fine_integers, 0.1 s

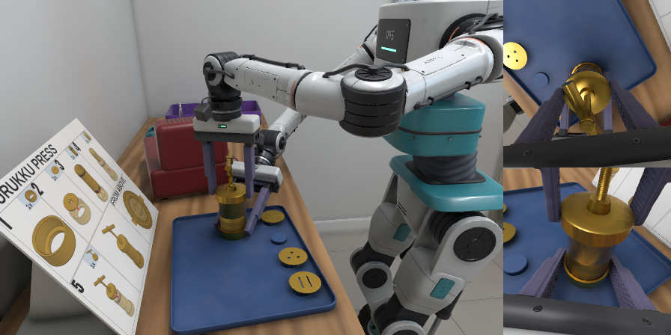R 534 203 23, 37 77 -52, 90 -44 -1, 69. L 534 203 115, -1 0 -100, 96 -28 -1, 74. Base. Camera 477 911 461, 1 -92 -38, -100 0 -3
53351,20259,2338,-19996,-12474,-11196,6863,53401,20293,11512,-25109,-18854,124,7372,0,0,0

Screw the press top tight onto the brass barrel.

53303,20337,2639,-19924,-12550,-11154,5882,53329,20237,11512,-28518,-13088,251,6767,-20,0,-1
